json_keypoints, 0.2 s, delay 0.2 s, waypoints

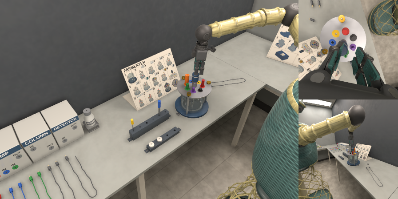R 692 -95 322, -1 0 -100, -75 66 1, 34. Base. Camera -34 775 1112, 60 -42 -68, -60 -80 -3
{"arm": {"points": [693.1, -95.7, 441.9, 712.1, -113.0, 321.7, 671.7, -77.8, 322.2]}, "base": [0.0, 0.0, 0.000]}

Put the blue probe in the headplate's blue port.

{"arm": {"points": [713.9, 1.2, 421.9, 732.4, -18.0, 301.9, 694.2, 19.5, 302.0]}, "base": [0.1, 0.0, 0.000]}
